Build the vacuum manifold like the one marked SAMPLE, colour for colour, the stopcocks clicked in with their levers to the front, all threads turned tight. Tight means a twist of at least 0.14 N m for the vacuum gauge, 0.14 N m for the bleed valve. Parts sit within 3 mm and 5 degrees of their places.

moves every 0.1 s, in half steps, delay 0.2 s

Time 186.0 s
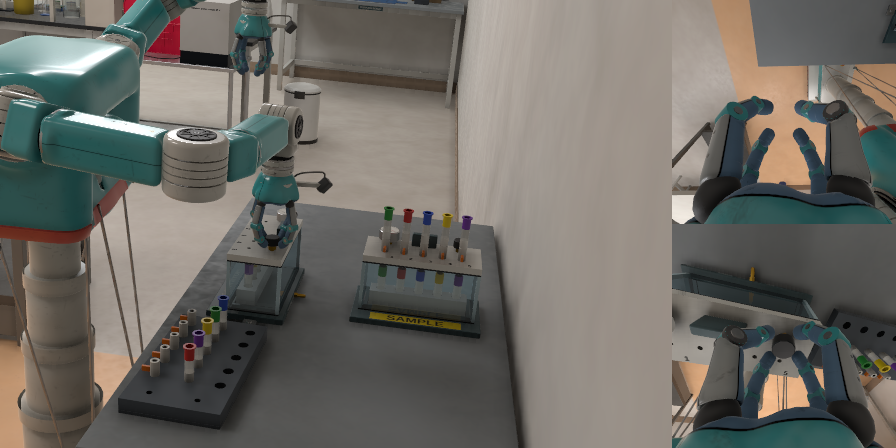C521 R485645610500600499444499417032t500477623i523500624m500522623r477500623e458592543 L462594745500600500559500419036t500525623i525500623m500475623r475500623e403564781

R498498499500394500500
R498498499500394500500
R500496500500394500500
R500496500499394502500
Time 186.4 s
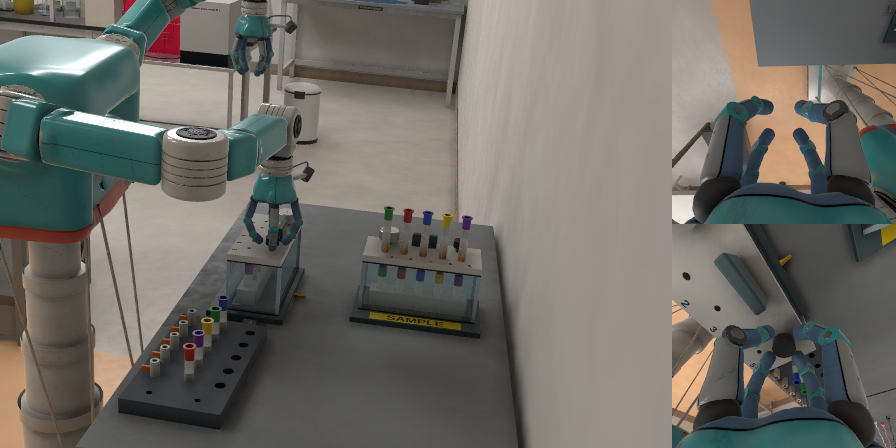C521 R484645610500600500519499402032t500477623i523500624m500522623r477500623e458591543 L462594745500600500559500419036t500525623i525500623m500475623r475500623e403564781

R498498499499394502500
R498498499500392500500
R498498499500392500500
R498498499500394500500
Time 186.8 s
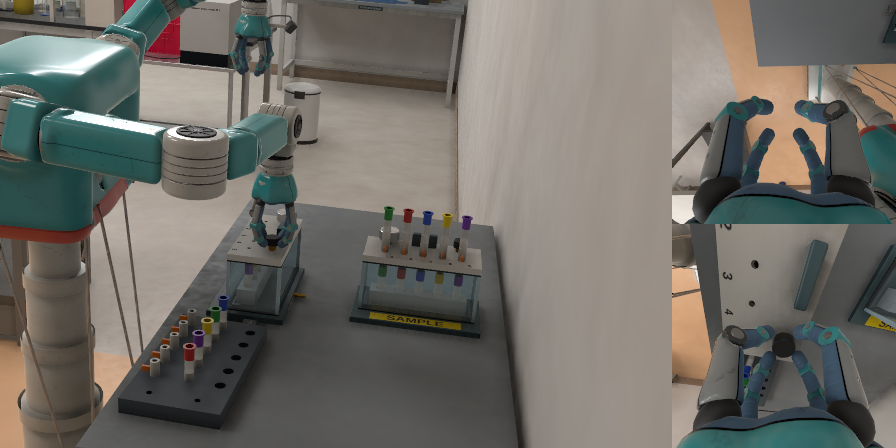C521 R485645610500600500582500443032t500477623i523500624m500522623r477500623e458591543 L462594745500600500559500419036t500525623i525500623m500475623r475500623e403564781

R497498501499394502500
R498498499499394502500
R500496500500394500500
R500496500500394500500
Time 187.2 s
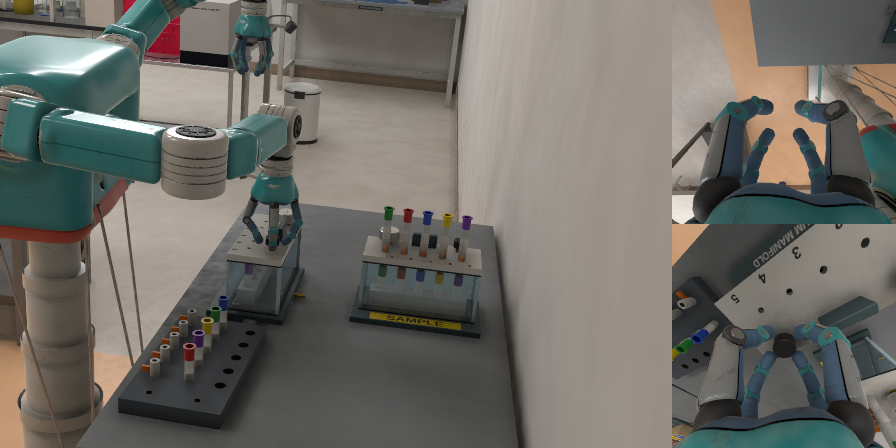C521 R484645610500600500598500518032t500477623i523500624m500522623r477500623e458590542 L462594745500600500559500419036t500525623i525500623m500475623r475500623e403564781

R497498501500400500500
R497498501500436500500
R498498499500476500500
hold
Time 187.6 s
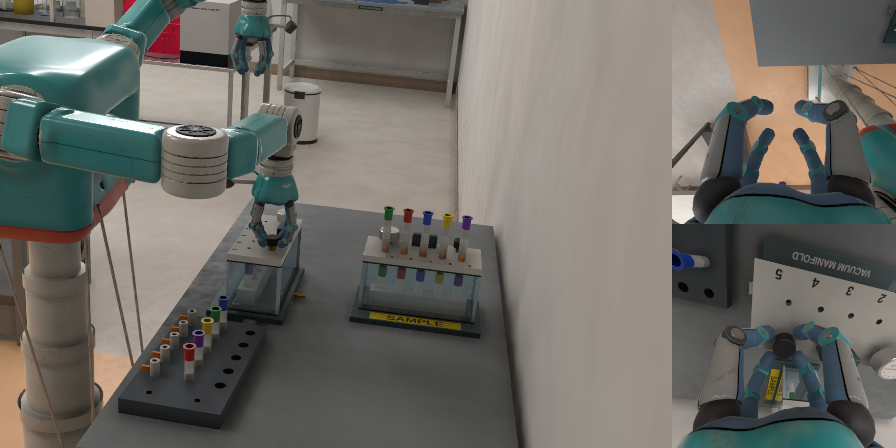C521 R484645610500600500561500579032t500477623i523500624m500522623r477500623e458590542 L462594745500600500559500419036t500525623i525500623m500475623r475500623e403564781

hold
R500498500500502500500t500504500i495500500m500495500r504500500
R500498500500506500500t500505500i494500500m500494500r505500500
R497498501500510500500t500505500i494500500
R497496501500514500500t500505500i494500499m500494499r505500500
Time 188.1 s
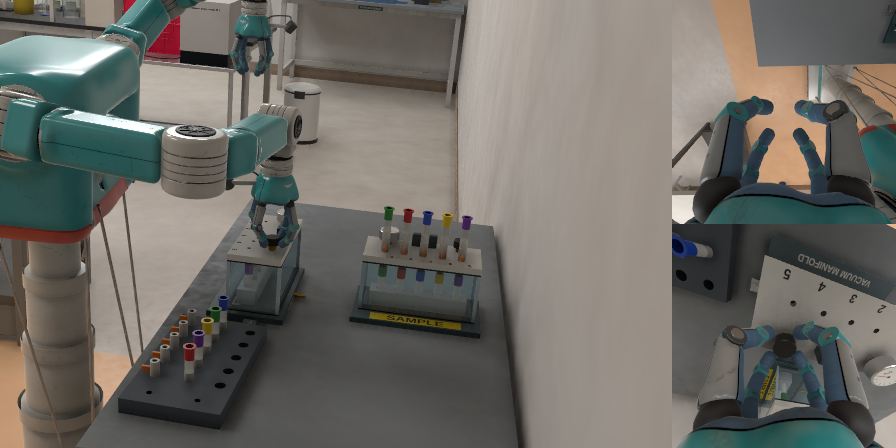C521 R485645610500600500558500581031t500478623i522500624m500522623r478500623e458590542 L462594745500600500559500419036t500525623i525500623m500475623r475500623e403564781

R498498499500522500500t500501500i499500499m500499499r505500500
R500500500500536500500t500503499i494500498m500494498r504500499
R500500500500564500500t500509495i485500493m500485493r512500494
R497498501500590500500t500512494i480500490m500481490r516500491
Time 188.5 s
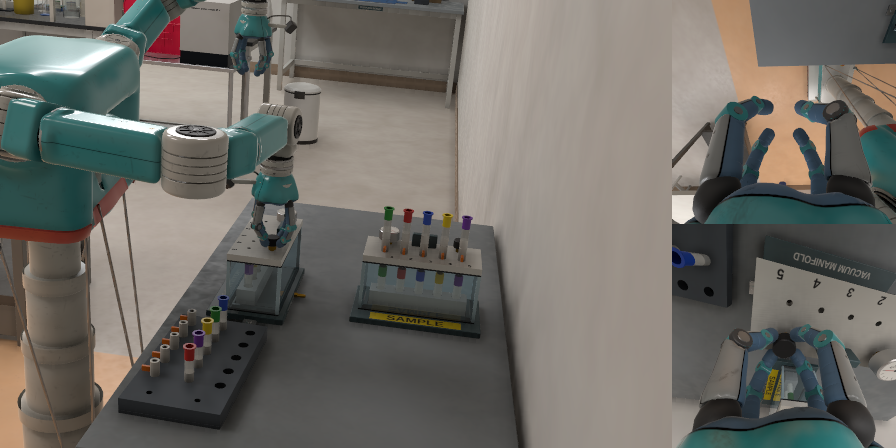C521 R484645610500600500567500575023t500482624i518500624m500519624r482500624e458590542 L462594745500600500559500419036t500525623i525500623m500475623r475500623e403564781

R498498499501602498500m500482491
R498498499501604498500i482500491r515500492
R498498499500606500500
R500498500500606500500
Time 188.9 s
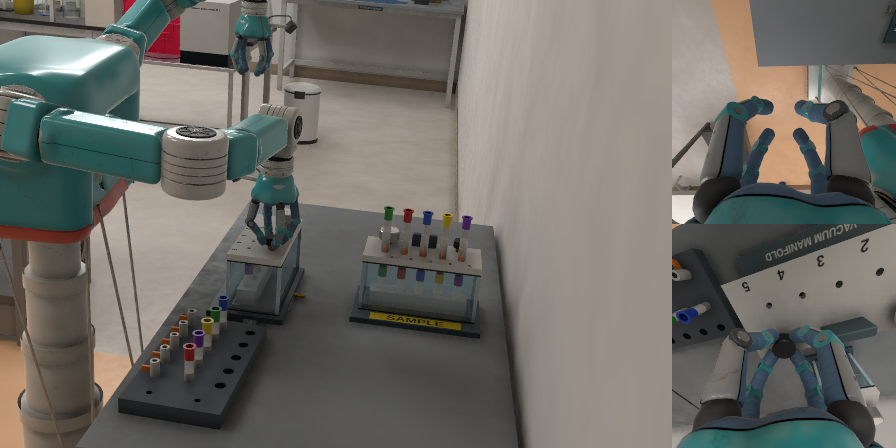C521 R485645610500600500597500525020t500483623i517500623m500517623r483500623e458591542 L462594745500600500559500419036t500525623i525500623m500475623r475500623e403564781

R500498500500604500500
R498498499500604500500
R498498499500606500500
R498498499498606499500
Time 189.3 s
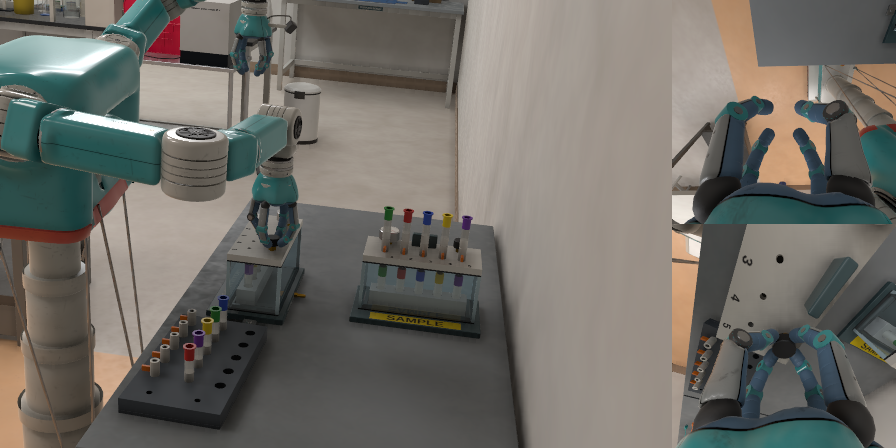C521 R485645610500600500587500451020t500483623i517500623m500517623r483500623e458591542 L462594745500600500559500419036t500525623i525500623m500475623r475500623e403564781

R498498499498606499500
R498498499500604500500
R498498499501604498500
R498498499501604498500
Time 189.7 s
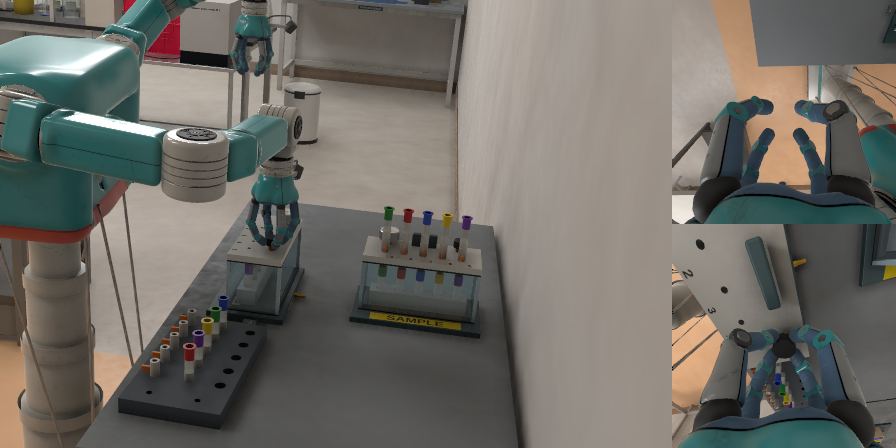C521 R484645610500600499528499404020t500483623i517500623m500517623r483500623e458592543 L462594745500600500559500419036t500525623i525500623m500475623r475500623e403564781

R498498499500604500500
R498498499500606500500
R498498499500606500500e501498503
R498498499500604500500
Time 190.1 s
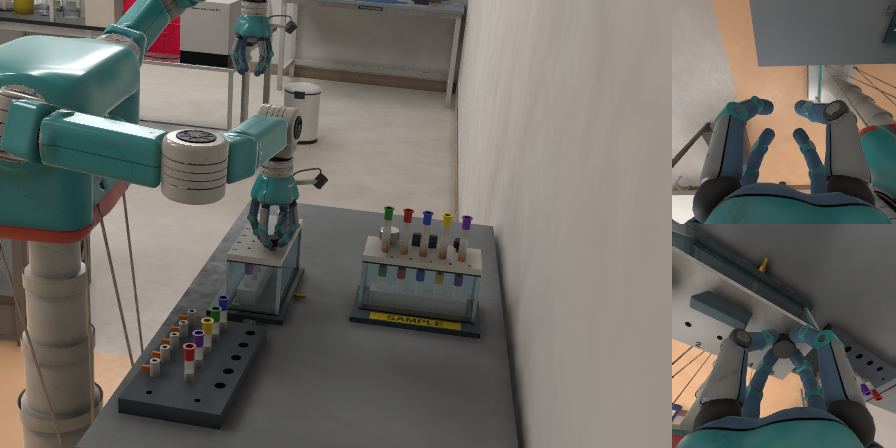C521 R484645610500600500453500412020t500483623i517500623m500517623r483500623e458592542 L462594745500600500559500419036t500525623i525500623m500475623r475500623e403564781

R498498499500604500500
R498498499500604500500
R498498499500606500500m501484492
R498498499500606500500
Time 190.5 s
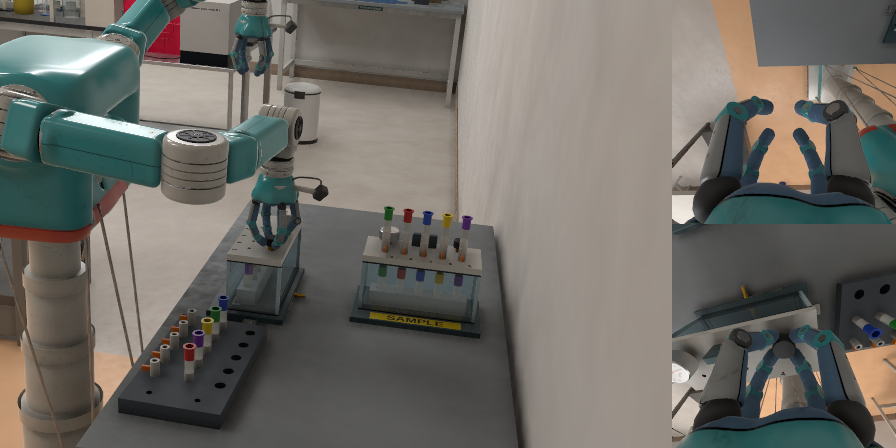C521 R485645610500600500405500469020t500483623i517500623m500517623r483500623e458592543 L462594745500600500559500419036t500525623i525500623m500475623r475500623e403564781

R498498499498604499500
R498498499498604499500
R498498499500604500500t500512494i482500490m501482491r516500491
R498498499501604498500t500511495i483500491m501484492r515500492
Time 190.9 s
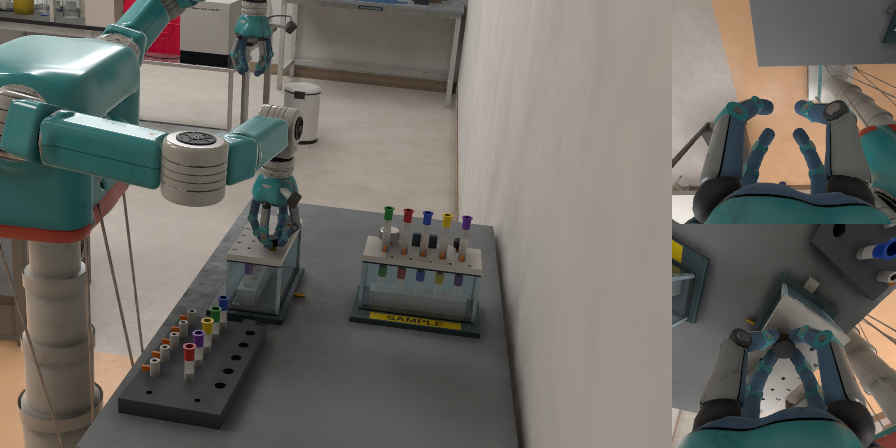C521 R485645610500600500410500544020t500483623i517500623m500517623r483500623e458593543 L462594745500600500559500419036t500525623i525500623m500475623r475500623e403564781

R498498499500604500500m501484492
R498498499500598500500m501484492
R498498499500564500500
hold
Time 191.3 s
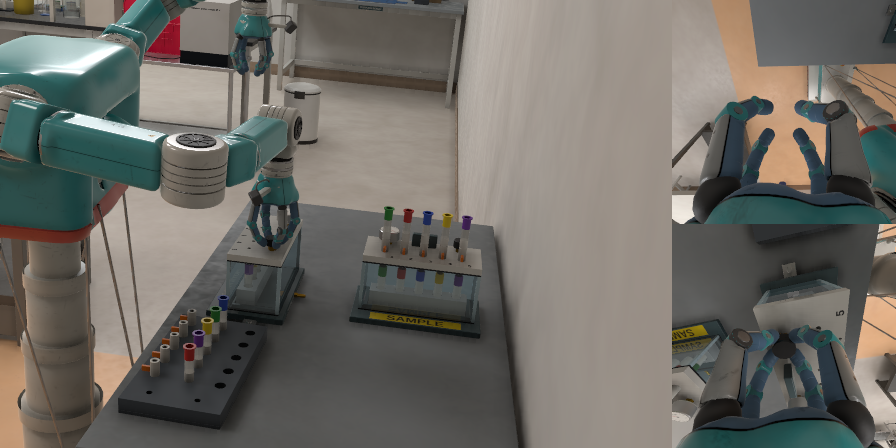C521 R485645610500600500466500594020t500483623i517500623m500517623r483500623e458594542 L462594745500600500559500419036t500525623i525500623m500475623r475500623e403564781

hold
Rm501483492
Rt500508496i487500494m501487494r512500494
Rt500503499i495500498m500496498r504500498
R498498499500498500500t500499500i501500500m500501500r499500500
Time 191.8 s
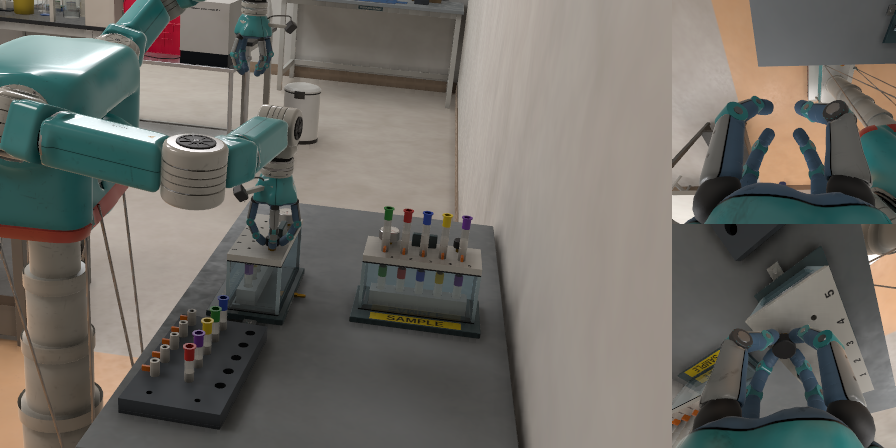C521 R485645610500600500493500600020t500483623i517500623m500517623r483500623e458594542 L462594745500600500559500419036t500525623i525500623m500475623r475500623e403564781

R498498499500496500500t500498500i502500500m500502500r498500500
R497498501500494500500t500497500i503500500m500503500r497500500
R497496501500488500500t500496500i504500500m500503500r497500500
R497492501500476500500t500497500i503500500r497500500
R498492499500444500500i503500500m500502500
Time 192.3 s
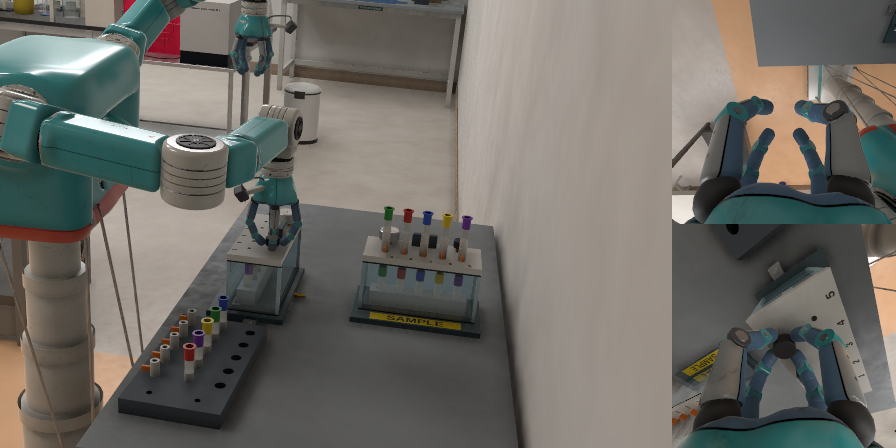C521 R485645610500600500490500600025t500481623i519500624m500520624r481500623e458594542 L462594745500600500559500419036t500525623i525500623m500475623r475500623e403564781

R500496500500412500500t500499500
R500498500500398500500
R497498501500394500500
R497496501500394500500
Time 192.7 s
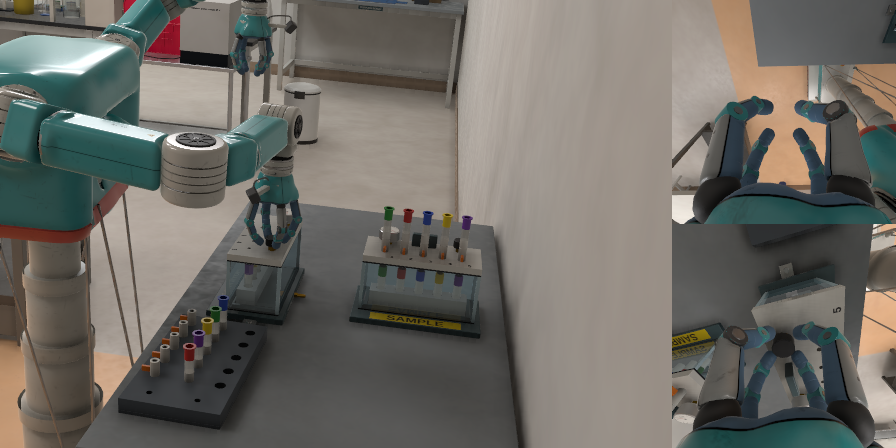C521 R484645610499600500453500588031t500478623i523500624m500522624r478500623e458593543 L462594745500600500559500419036t500525623i525500623m500475623r475500623e403564781

R498496499500394500500
R500498500500394500500
R498498499500392500500
R498498499500392500500
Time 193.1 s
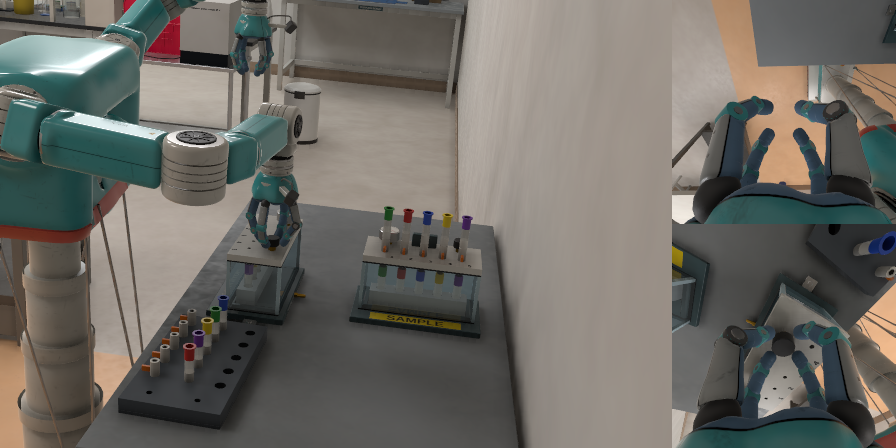C521 R484644610500600500405500530031t500478623i523500624m500522624r478500623e458592543 L462594745500600500559500419036t500525623i525500623m500475623r475500623e403564781

R498496499500394500500
R500496500500394500500
R499498502500394500500
R497498501500394500500
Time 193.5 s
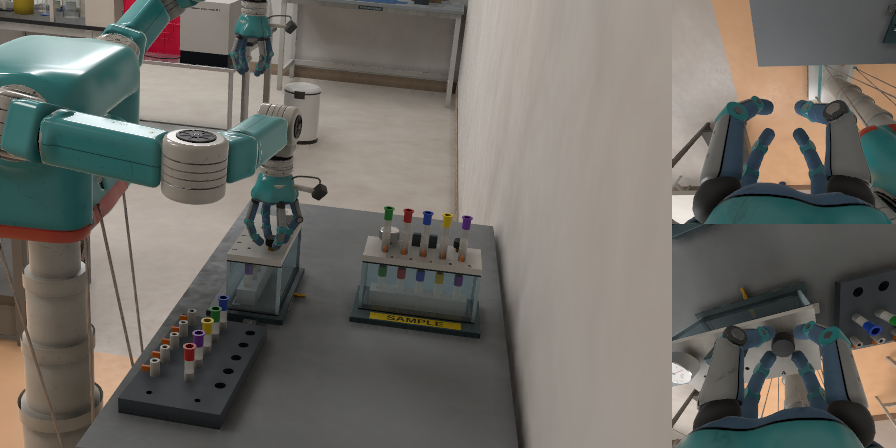C521 R484645610500600500411500454031t500478623i523500624m500522624r478500623e458592543 L462594745500600500559500419036t500525623i525500623m500475623r475500623e403564781

R498498499499394502500
R498496499499392502500
R498496499500392500500
R497498501500394500500
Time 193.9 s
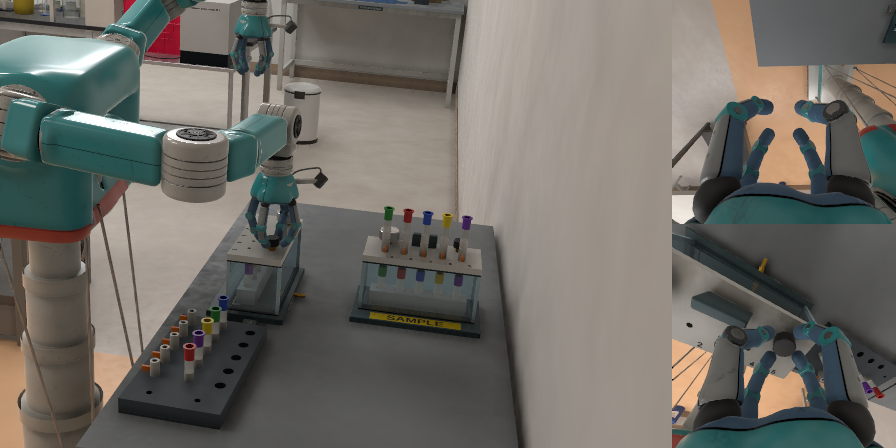C521 R484645610500600499470499405031t500478623i523500624m500522624r478500623e458591543 L462594745500600500559500419036t500525623i525500623m500475623r475500623e403564781

R500498500500394500500
R500498500500394500500
R498496499500394500500
R498496499499394502500
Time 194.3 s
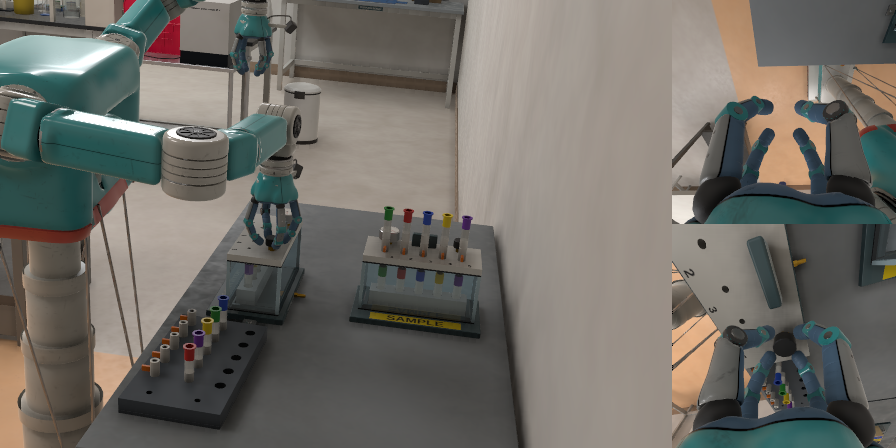C521 R484645610500600499546499411031t500478623i523500624m500522624r478500623e458591543 L462594745500600500559500419036t500525623i525500623m500475623r475500623e403564781

R498498499499394502500
R497498501500394500500
R497498501500394500500
R500498500500394500500
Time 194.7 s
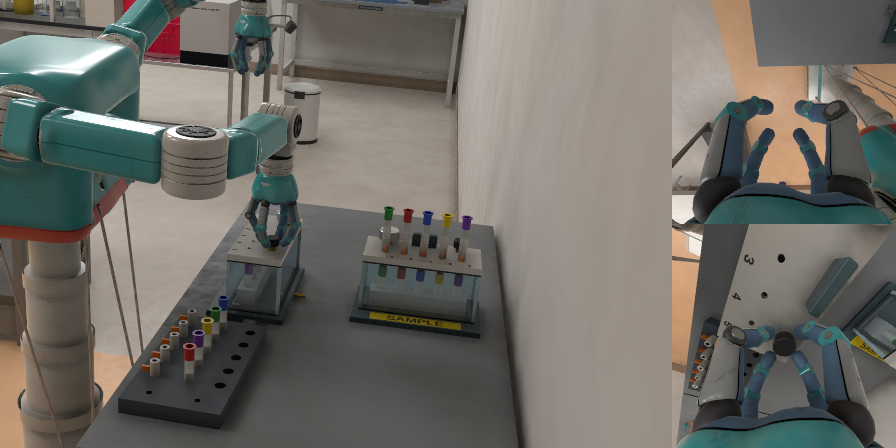C521 R484644610500600500595500469031t500478623i523500624m500522624r478500623e458590542 L462594745500600500559500419036t500525623i525500623m500475623r475500623e403564781

R500498500499394502500
R498498499499394502500
R498498499500400500500
R498496499500436500500
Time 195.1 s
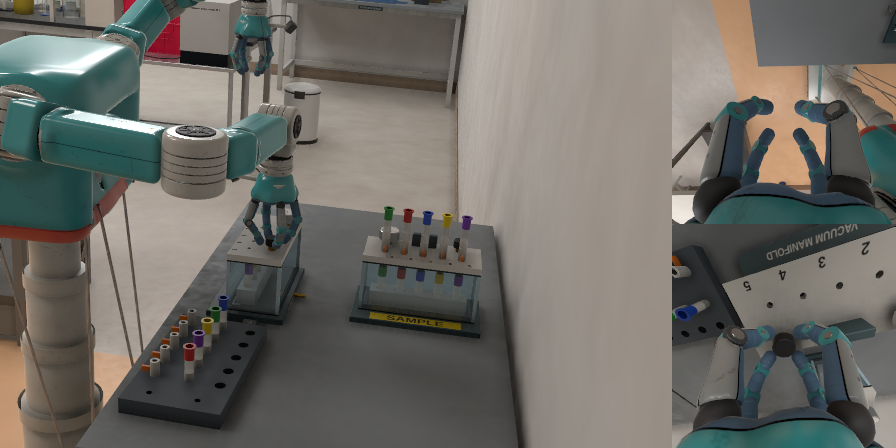C521 R484645610500600500589500545031t500478623i523500624m500522624r478500623e458590542 L462594745500600500559500419036t500525623i525500623m500475623r475500623e403564781

R498496499500476500500
hold
hold
R499498502500502500500t500505500i494500499m500494499r505500500
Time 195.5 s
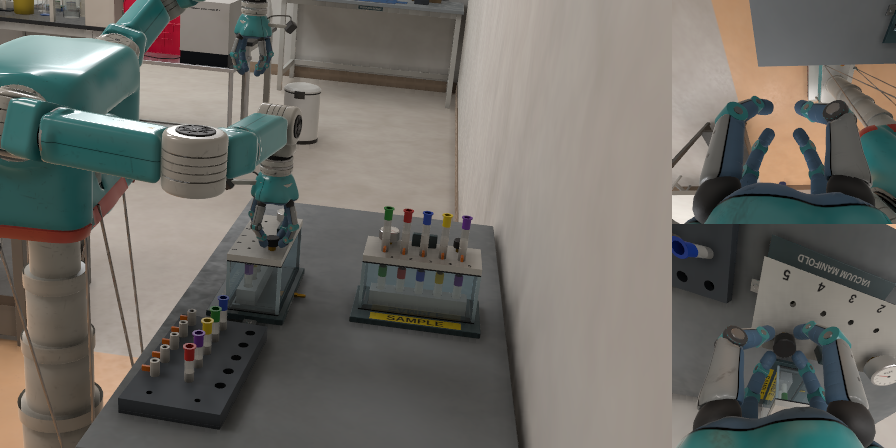C521 R484644610500600500558500581031t500478623i523500624m500522624r478500623e458590542 L462594745500600500559500419036t500525623i525500623m500475623r475500623e403564781

R499498502500506500500
R498498499500510500500t500505500i494500500m500494500
R498498499500514500500t500505500i495500500m500495500r505500500
R498498499500522500500t500501499i499500499m500498499r502500499
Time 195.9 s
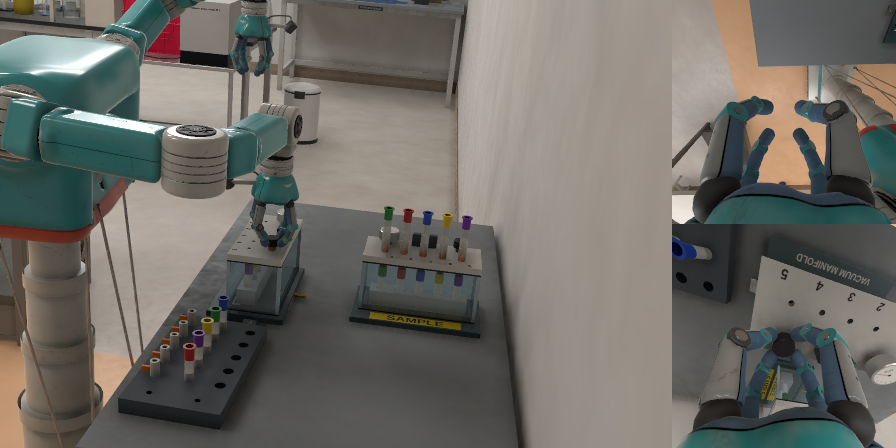C521 R484644610500600500560500580024t500481623i519500623m500519623r481500623e458590542 L462594745500600500559500419036t500525623i525500623m500475623r475500623e403564781

R498500499500536500500t500507496i490500495m500489494r510500495
R498500499500564500500t500512493i482500490m500481489r518500490
R498498499500590500500t500516491i478500487m500477486r522500487
R498498499501602498500t500515492i479500488m500478487r521500488
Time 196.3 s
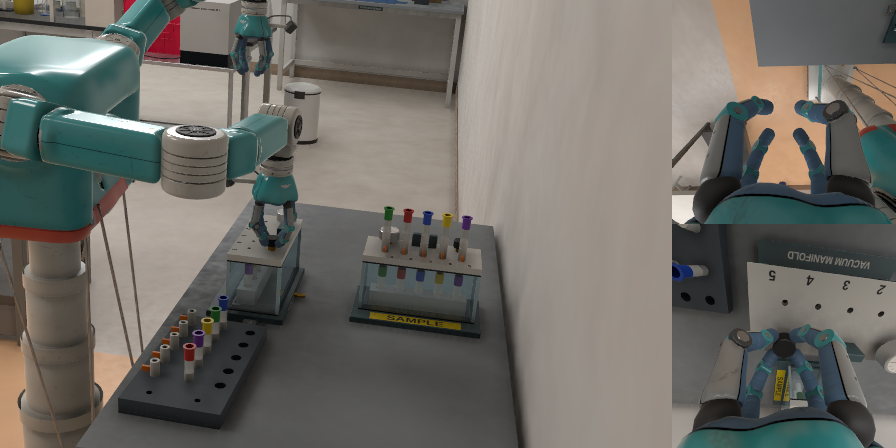C521 R484645610500600500576500565021t500483623i517500623m500517623r483500623e458590542 L462594745500600500559500419036t500525623i525500623m500475623r475500623e403564781

R498498499499604497500
R498496499500604500500t500514493
R498498499500604500500r520500489
R498498499500604500500
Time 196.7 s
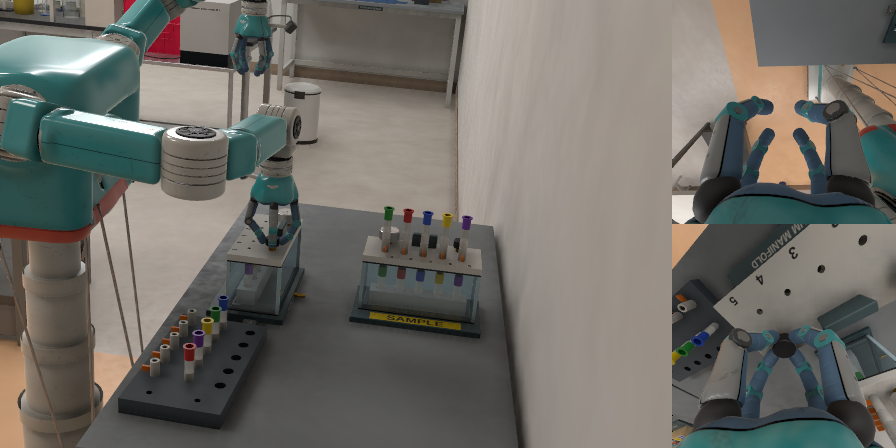C521 R484645610501600500600499496020t500484622i516500622m500517622r483500622e458591542 L462594745500600500559500419036t500525623i525500623m500475623r475500623e403564781

R498496499500604500500
R498498499500606500500
R498498499501606498500
R498498499501606498500
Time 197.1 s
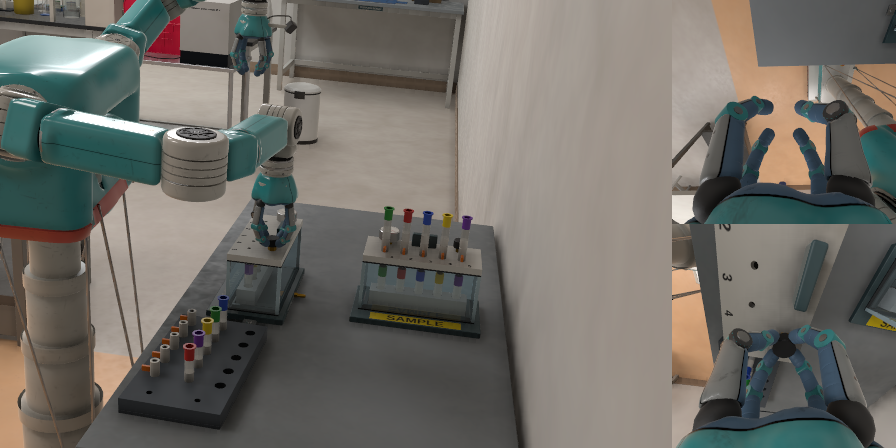C521 R484645610500600500569500428020t500484622i516500622m500517622r483500622e458591543 L462594745500600500559500419036t500525623i525500623m500475623r475500623e403564781

R498498499500604500500
R498498499500604500500
R498498499498604499500
R498498499500604500500
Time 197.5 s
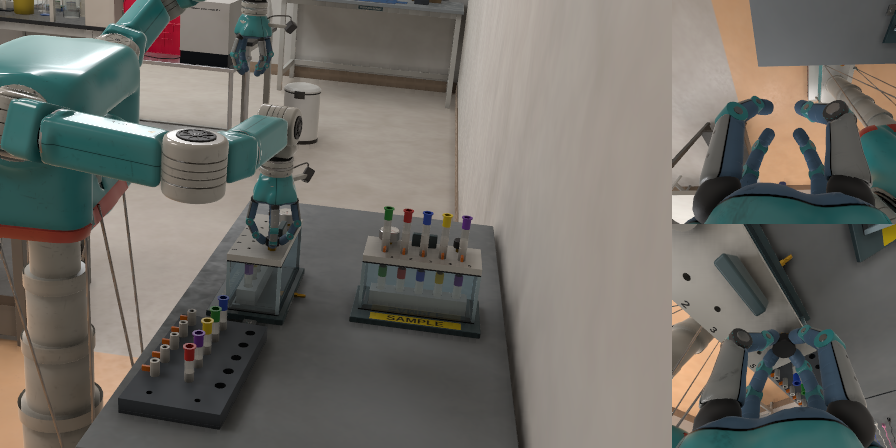C521 R485645610500600500500500400020t500484622i516500622m500517622r483500622e458592542 L462594745500600500559500419036t500525623i525500623m500475623r475500623e403564781

R498498499500606500500
R498498499500606500500
R498498499498604499500
R497498501498604499500
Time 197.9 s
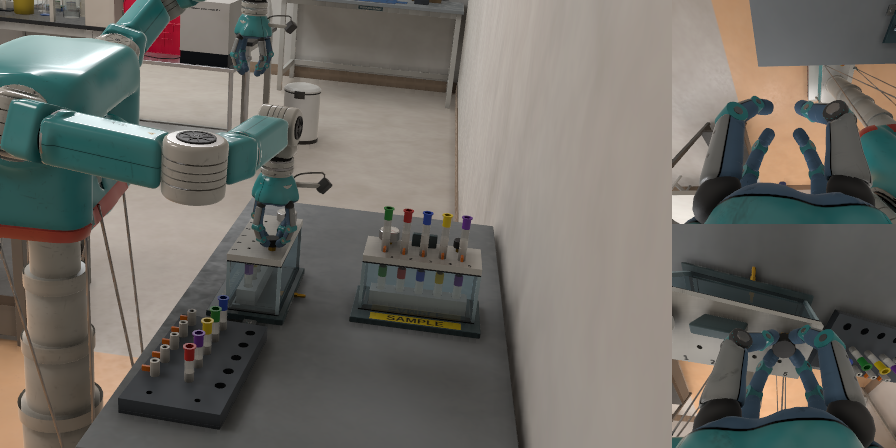C521 R485645610500600500430500429020t500484622i516500622m500517622r483500622e458592543 L462594745500600500559500419036t500525623i525500623m500475623r475500623e403564781

R497498501500604500500
R498498499501604498500e499498497
R498498499501606498500
R497498501500604500500
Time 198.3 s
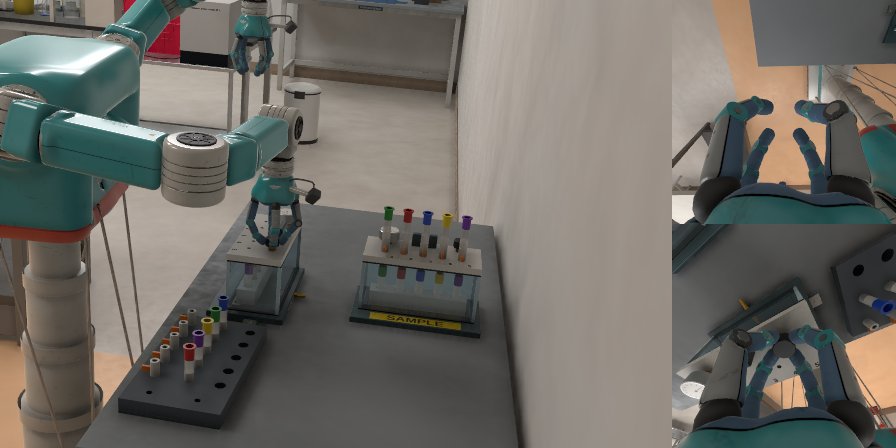C521 R485645610499600500400499497020t500484622i516500622m500517622r483500622e458593543 L462594745500600500559500419036t500525623i525500623m500475623r475500623e403564781

R498498499500604500500
R497500501500604500500
R499496502500606500500
R499496502500604500500
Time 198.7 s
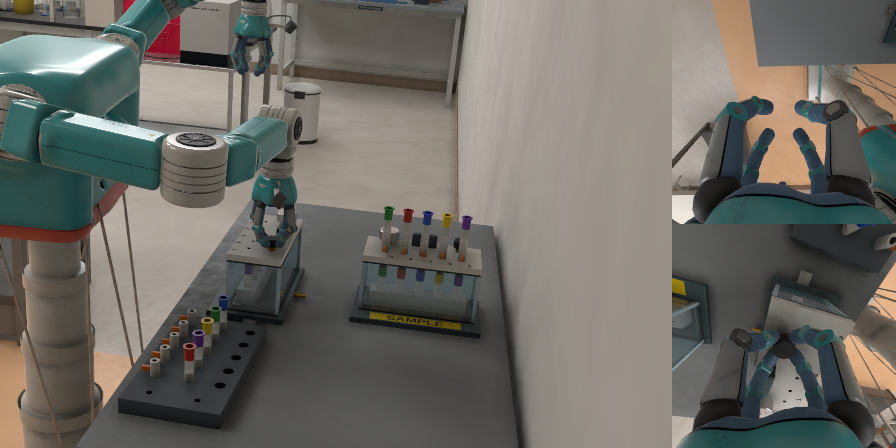C521 R484645610500600500426500568019t500484622i516500622m500517622r483500622e458593542 L462594745500600500559500419036t500525623i525500623m500475623r475500623e403563781

R497496501501598498500
R498496499501562498500
R500496500500524500500
hold
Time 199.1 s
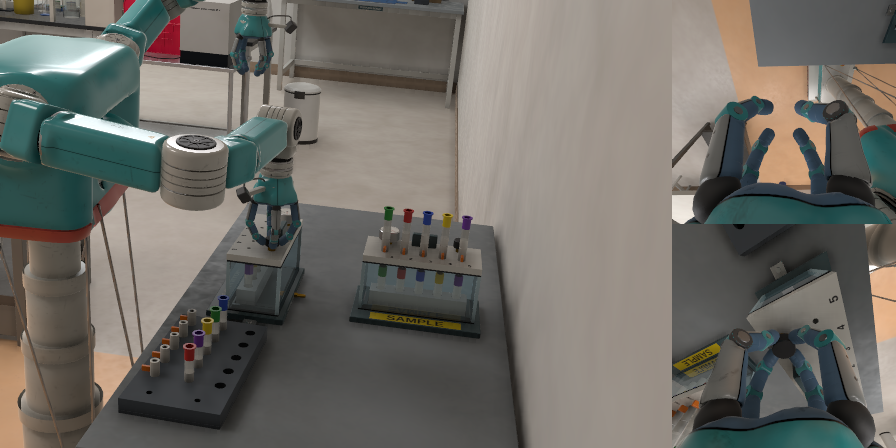C521 R484645610500600500489500599019t500484622i516500622m500517622r483500622e458594542 L462594745500600500559500419036t500525623i525500623m500475623r475500623e403563781

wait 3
R497496501
R496494500
hold
hold
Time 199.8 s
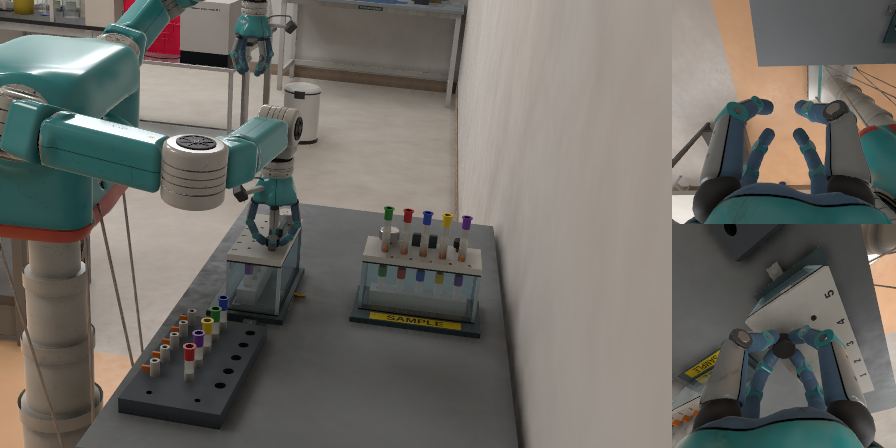C521 R484645610500600500493500600019t500484622i516500622m500517622r483500622e458594543 L462594745500600500559500419036t500525623i525500623m500475623r475500623e403563781

R498496499
hold
Rt500507497i489501495m500489495r511501495
R498496499500498500500t500499500i499500500m500499500r501500500
R498496499500496500500t500499500i501500500m500501500r499500500
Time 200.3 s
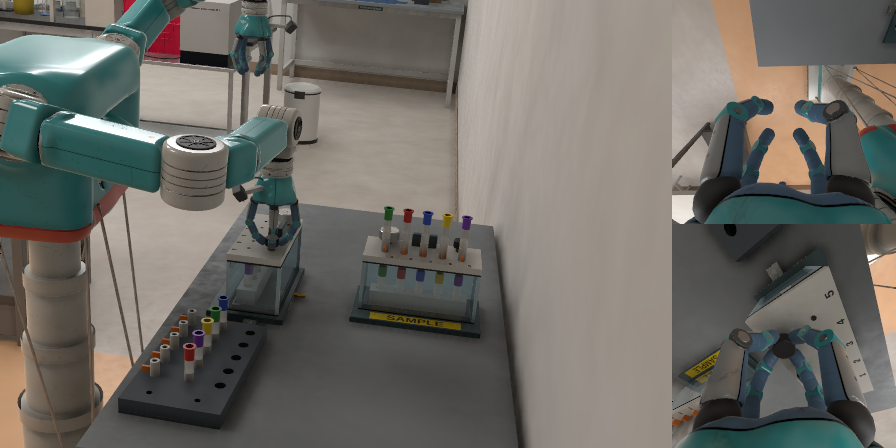C521 R484645610500600500493500600020t500484622i516500622m500517622r483500622e458594542 L462594745500600500559500419036t500525623i525500623m500475623r475500623e403563781

R497496501500496500500t500497500i503500500m500502500r498500500
R497496501500492500500t500497499i503500499m500503499r497500499
R498496499500484500500
R498496499500462500500t500499500i501500500m500501500
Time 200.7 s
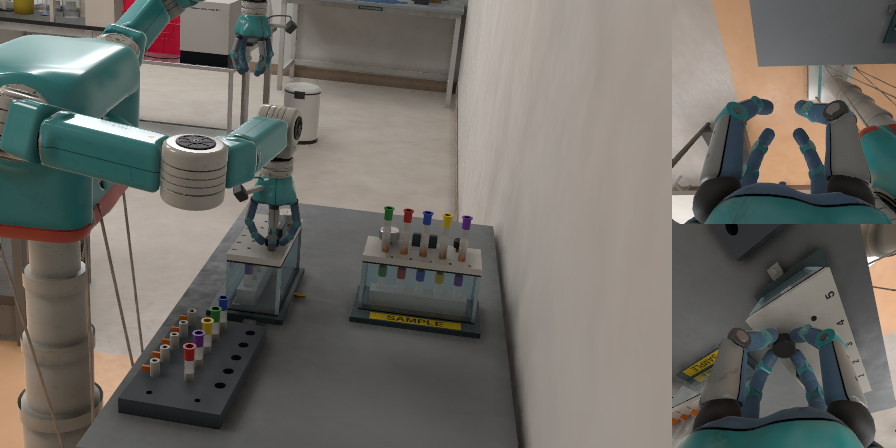C521 R484645610500600500491500600024t500481623i518500623m500519623r481500623e458594542 L462594745500600500559500419036t500525623i525500623m500475623r475500623e403563781

R500496500500428500500t500499500i501500500m500501500r499500500
R500496500500406500500t500499501i502500501m500501501r499500501
R497498501500398500500t500498501m500501501r499500501
R497498501500396500500m500502501
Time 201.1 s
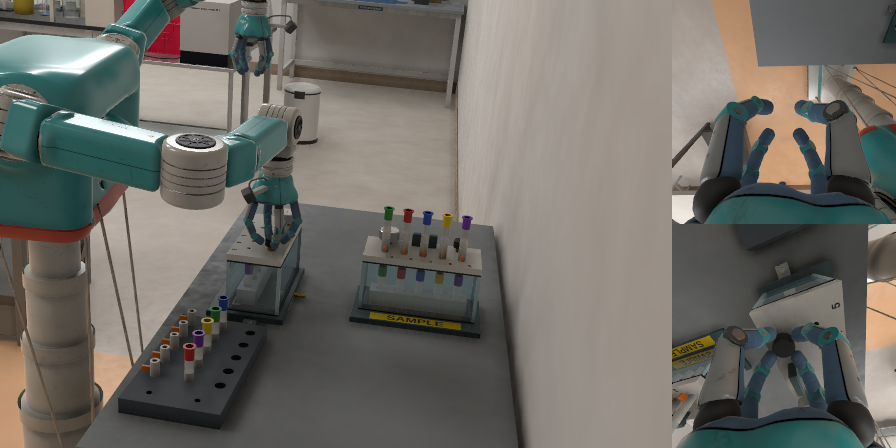C521 R484645610499600500462500593028t500479622i520500622m500521622r479500622e458594542 L462594745500600500559500419036t500525623i525500623m500475623r475500623e403563781

R498498499500396500500r499500500
R500498500500398500500
R498498499500396500500
R498496499500396500500
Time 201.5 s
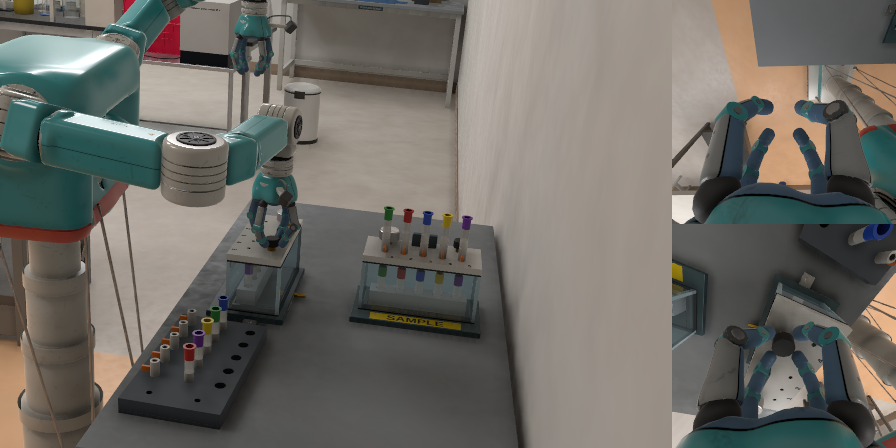C521 R484645610499600500409499541031t500478623i522500623m500522623r478500623e458593543 L462594745500600500559500419036t500525623i525500623m500475623r475500623e403563781

R498496499500396500500
R500498500500398500500
R500498500500398500500
R497498501500396500500
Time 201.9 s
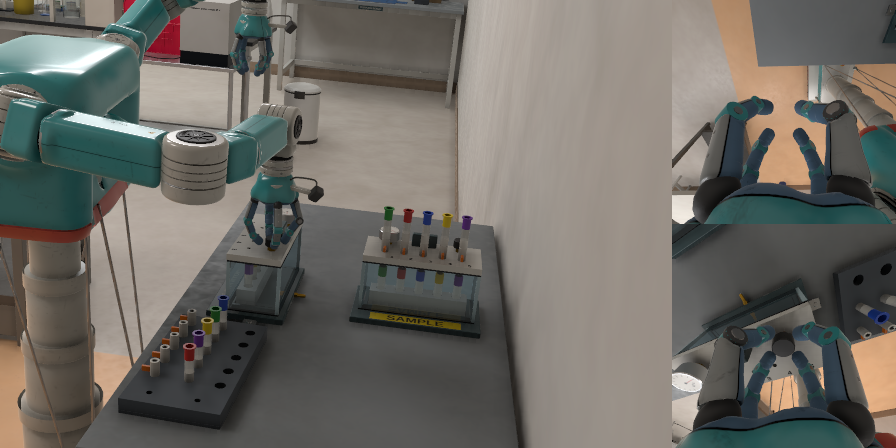C521 R484645610500600500406500467032t500477623i522500623m500523623r477500623e458592543 L462594745500600500559500419036t500525623i525500623m500475623r475500623e403563781

R497496501500396500500
R498496499500396500500
R498498499500398500500
R498498499500396500500
